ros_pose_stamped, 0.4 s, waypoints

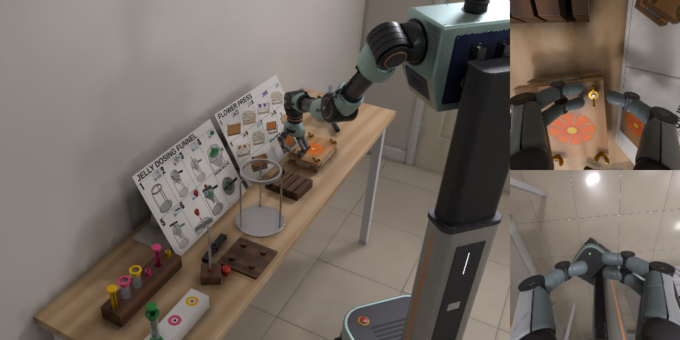R 272 -390 107, 1 2 -100, -76 -64 -2, 19, tips 0 -18 129, 12 17 130, -12 18 131. L 543 301 48, 0 0 -100, 84 54 0, 29, tips 0 24 130, 12 -22 131, -12 -21 131. Base. Camera -1192 1030 1229, 79 -26 -56, -31 -95 1
right_pose: {position: {x: 0.2716, y: -0.3904, z: 0.1069}, orientation: {x: -0.907, y: 0.421, z: -0.002, w: 0.010}}
right_gripper: {position: 0.0186}
right_thumb: {thumb_x: 0.0000, thumb_y: -0.0184, thumb_z: 0.1292}
right_index: {index_x: 0.0115, index_y: 0.0169, index_z: 0.1302}
right_middle: {middle_x: -0.0115, middle_y: 0.0177, middle_z: 0.1306}
left_pose: {position: {x: 0.5429, y: 0.3009, z: 0.0482}, orientation: {x: 0.479, y: 0.878, z: 0.001, w: 0.001}}
left_gripper: {position: 0.0285}
left_thumb: {thumb_x: 0.0000, thumb_y: 0.0238, thumb_z: 0.1296}
left_index: {index_x: 0.0115, index_y: -0.0224, index_z: 0.1308}
left_middle: {middle_x: -0.0115, middle_y: -0.0211, middle_z: 0.1305}
base: {forward: 0.0000, left: 0.0000, turn_left: 0.000}

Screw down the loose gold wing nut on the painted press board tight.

right_pose: {position: {x: 0.2718, y: -0.3902, z: 0.1069}, orientation: {x: -0.907, y: 0.421, z: -0.002, w: 0.010}}
right_thumb: {thumb_x: 0.0000, thumb_y: -0.0192, thumb_z: 0.1293}
right_index: {index_x: 0.0115, index_y: 0.0168, index_z: 0.1302}
right_middle: {middle_x: -0.0115, middle_y: 0.0181, middle_z: 0.1305}
left_pose: {position: {x: 0.5417, y: 0.3021, z: 0.0486}, orientation: {x: 0.069, y: 0.998, z: 0.002, w: 0.000}}
left_gripper: {position: 0.0360}
left_thumb: {thumb_x: 0.0000, thumb_y: 0.0273, thumb_z: 0.1300}
left_index: {index_x: 0.0115, index_y: -0.0263, index_z: 0.1308}
left_middle: {middle_x: -0.0115, middle_y: -0.0260, middle_z: 0.1309}
base: {forward: 0.0001, left: 0.0000, turn_left: 0.000}
